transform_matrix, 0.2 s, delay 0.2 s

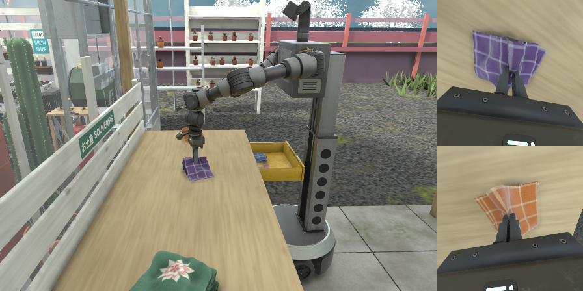R 658 -161 869, 0 0 -100, 7 -100 0, 3. L 627 312 870, 0 0 -100, 29 -96 0, 10. Base. Camera 590 1742 1486, -5 -93 -36, -100 5 0
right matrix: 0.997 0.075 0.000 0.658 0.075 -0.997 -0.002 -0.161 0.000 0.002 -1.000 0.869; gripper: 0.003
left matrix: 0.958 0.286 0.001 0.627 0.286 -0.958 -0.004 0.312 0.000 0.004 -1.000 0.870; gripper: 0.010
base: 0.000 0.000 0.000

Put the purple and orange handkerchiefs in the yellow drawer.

right matrix: 0.997 0.075 0.002 0.657 0.075 -0.997 -0.004 -0.161 0.002 0.005 -1.000 0.873; gripper: 0.006
left matrix: 0.958 0.286 0.001 0.626 0.286 -0.958 -0.004 0.312 -0.001 0.004 -1.000 0.875; gripper: 0.007
